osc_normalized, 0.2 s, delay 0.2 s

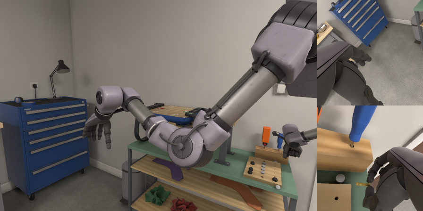R 175 -581 766, 13 5 -99, -21 -97 -8, 0, tips 15 35 108, 22 55 109, 5 44 68, -12 41 60, -27 39 55. L 592 425 994, 0 0 -100, -100 0 0, 96, tips 15 12 123, 26 -105 124, 5 -106 125, -16 -106 122, -40 -102 103. Base. Camera -58 693 1263, 74 -65 -17, -66 -76 2

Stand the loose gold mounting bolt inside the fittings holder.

[0.024, 0.071, 0.018, 0.044, -0.004, 0.213, 1.00, 0.000, 0.000, 0.000, 0.000, 0.000, 0.000, 0.000, 0.000, 0.000, 0.000, 0.000, 0.000, 0.000, 0.000, 0.000, 0.000, 0.000, 0.000, 0.000, 0.000, 0.000, -1.00, 0.000, 0.000, 0.000, 0.000, 0.000, 0.000, 0.000, 0.000, 0.000, 0.000, 0.000, 0.000, 0.000, 0.000, 0.000, 0.000, 0.000, 0.000]
